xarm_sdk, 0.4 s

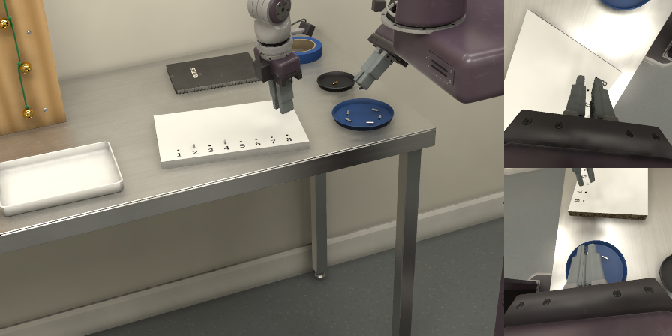R 400 119 90, -10 76 -64, 99 13 -1, 4. L 390 304 83, 9 -12 -99, -98 -20 -6, 14. Camera -1006 836 855, 81 -27 -52, -34 -94 -6
right.set_servo_cartesian([399.6, 119.4, 90.0, -179.5, -50.4, 97.2])
right.set_gripper_position(33)
left.set_servo_cartesian([389.6, 303.9, 83.2, -176.3, -7.6, -78.9])
left.set_gripper_position(124)

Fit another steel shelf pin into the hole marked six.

right.set_servo_cartesian([399.6, 119.3, 90.0, -179.5, -50.4, 97.2])
right.set_gripper_position(42)
left.set_servo_cartesian([388.9, 251.7, 79.0, -176.7, -25.1, -81.5])
